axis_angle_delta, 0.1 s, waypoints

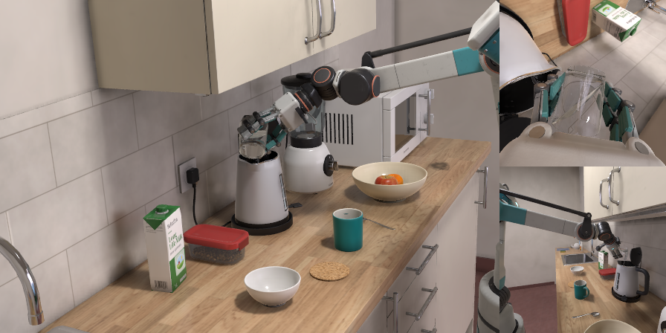R 743 93 279, 65 53 -55, 12 64 76, 74. Camera -194 1740 815, 48 -82 -31, -87 -48 -6

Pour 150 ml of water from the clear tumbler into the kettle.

position: -0.1 0.0 0.1; rotation: 0.93 0.37 0.01 4.2; gripper: 6.7
